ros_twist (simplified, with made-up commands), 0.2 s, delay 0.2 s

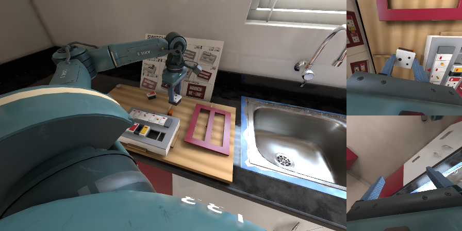R 390 -546 301, 0 0 -100, 0 100 0, 110. L 429 425 113, 1 1 -100, -96 -27 -1, 44. Base. Head 47 43. Camera 85 61 468, 49 54 -69, 74 -68 0

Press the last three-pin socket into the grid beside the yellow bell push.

right_twist: {linear: {x: 0.000, y: 0.000, z: 0.000}, angular: {x: 0.00, y: 0.00, z: 0.00}}
right_gripper: {position: 0.110}
left_twist: {linear: {x: -0.241, y: -0.100, z: 0.022}, angular: {x: 0.00, y: -0.02, z: 0.31}}
left_gripper: {position: 0.033}
cmd_vel: {linear: {x: 0.000, y: 0.000}, angular: {z: 0.00}}
head: {pan: 0.00, tilt: 0.00}
